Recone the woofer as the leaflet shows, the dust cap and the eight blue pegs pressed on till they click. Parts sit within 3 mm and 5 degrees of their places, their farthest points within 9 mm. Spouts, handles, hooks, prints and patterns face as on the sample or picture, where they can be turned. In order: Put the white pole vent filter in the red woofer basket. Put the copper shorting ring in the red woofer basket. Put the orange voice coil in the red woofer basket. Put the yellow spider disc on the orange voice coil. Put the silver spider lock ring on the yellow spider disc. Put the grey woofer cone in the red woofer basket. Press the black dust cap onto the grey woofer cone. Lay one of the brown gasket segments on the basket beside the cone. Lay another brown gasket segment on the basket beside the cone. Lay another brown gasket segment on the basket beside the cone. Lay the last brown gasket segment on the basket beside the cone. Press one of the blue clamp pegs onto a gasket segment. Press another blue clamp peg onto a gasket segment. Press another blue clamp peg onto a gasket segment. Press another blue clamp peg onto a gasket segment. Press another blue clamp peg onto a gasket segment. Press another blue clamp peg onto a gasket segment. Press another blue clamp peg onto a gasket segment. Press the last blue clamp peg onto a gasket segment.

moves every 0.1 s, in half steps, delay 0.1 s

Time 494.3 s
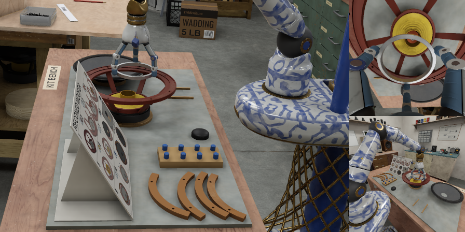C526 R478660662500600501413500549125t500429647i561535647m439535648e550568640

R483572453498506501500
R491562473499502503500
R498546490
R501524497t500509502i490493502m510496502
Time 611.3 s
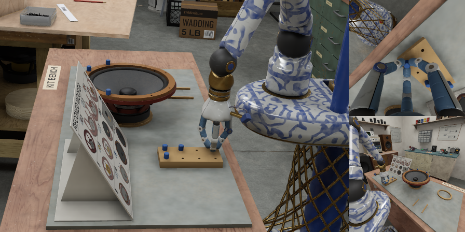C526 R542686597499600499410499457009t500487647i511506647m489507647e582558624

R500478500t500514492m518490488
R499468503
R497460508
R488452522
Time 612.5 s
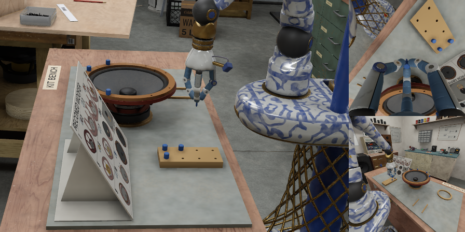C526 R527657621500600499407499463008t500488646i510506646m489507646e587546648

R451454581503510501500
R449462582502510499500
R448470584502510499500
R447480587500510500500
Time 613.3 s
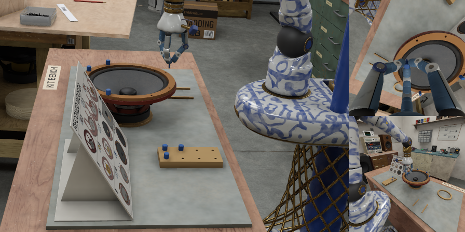C526 R506644657500600500402500478008t500488646i510506646m489507646e579547653

R448518589501508502500t500520488i475485481m525485481e437526500
R449522586501506502500
R451524581501504502500
R460526566
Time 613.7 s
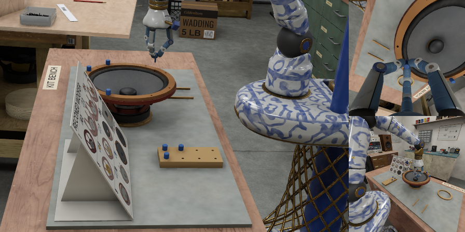C526 R494647676500600500401500483008t500488646i510506646m489506646e565553653

R473526546
R487520525
Rt500515492i481489487m518489487
Rt500514492i482490488m518489488
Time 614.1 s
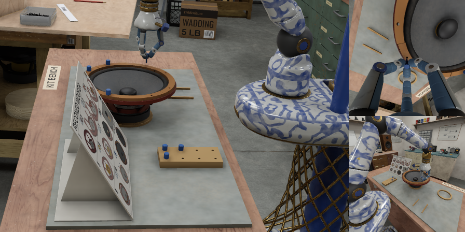C526 R488653687500600500401500484008t500488646i510506646m489506646e556558656

hold
hold
R500502500
R499506498497500499500
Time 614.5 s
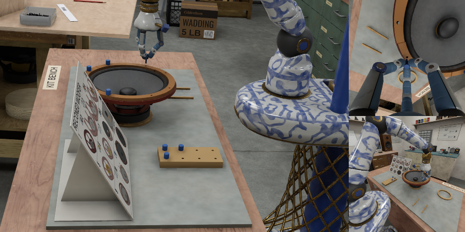C526 R488653687499600500401499484009t500488646i510506646m489507646e556558656

R500510496
R499510498
R500510500
R501512502
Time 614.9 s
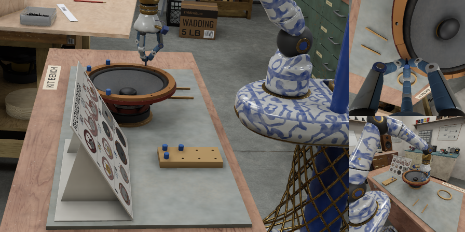C526 R488655687500600499401500484009t500488646i510506646m489507646e555559656

R501512502
R501510502
R500512500t500515492i481489487m519488487
R500514500t500517491i478487485m521487485
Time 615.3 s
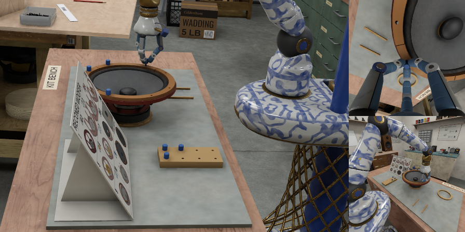C526 R488657687500600499401499484009t500488646i510506646m489506646e554559656

R500512500t500520488i475485481m525485481
R499514498
R499516498
R499518498
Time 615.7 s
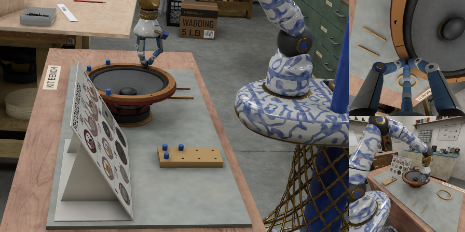C526 R488659687500600499401499484008t500488646i510506646m489506646e554560656

hold
R499510498
R499506498
R500500500
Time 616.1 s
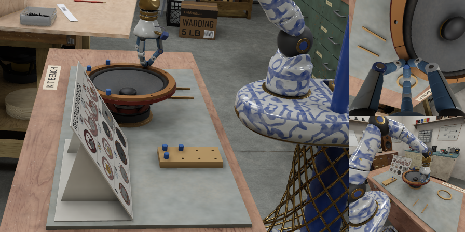C526 R488659687499600499401499484008t500488646i510506646m489506646e553560656

R500500500
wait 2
R500500500t500513494i484491490m516491491
R500498500t500502499i497498499m503498499
Rt500499500i501500500m499500500
R500496500t500499500i501501500m499501500
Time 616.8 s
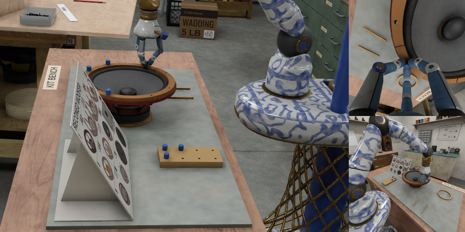C526 R488659687500600499401500484009t500487646i510506646m488507646e553560657

R499484498t500498499i501501499m499501499
R501472491t500498499i502501499m499501499
R509470459t500493499i507504499m494503499
R516476424t500493500i507504500m494503500e535482468
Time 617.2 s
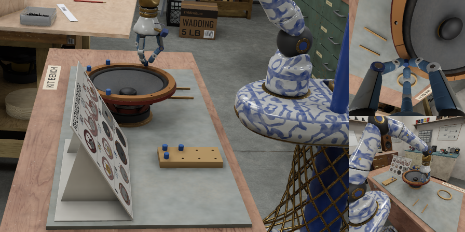C526 R488656687500600499401499484014t500484646i512507646m487508646e555559656

R520486401t500495501i506504501m495503501e538484461
R521496394t500498501e537486463
R522502391e533490465
R524506391
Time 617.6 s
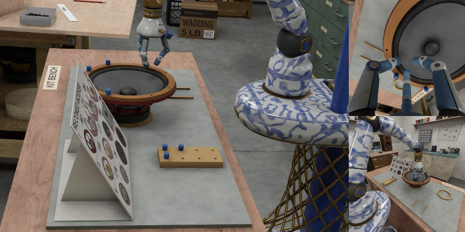C526 R492653667499600499401499484028t500478646i519511646m481511646e563555649

R522506391i501500500
R522506391500502500500
R522506391
R521508389
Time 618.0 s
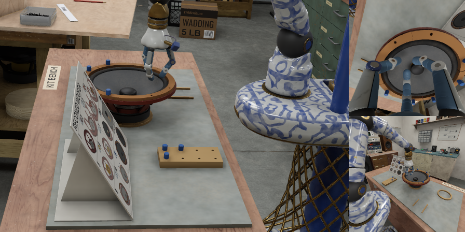C526 R497654644499600500401499485029t500478647i519511647m481511647e569554642

R522508391
R522508391e514514455
R522514391500500500500
R521526394
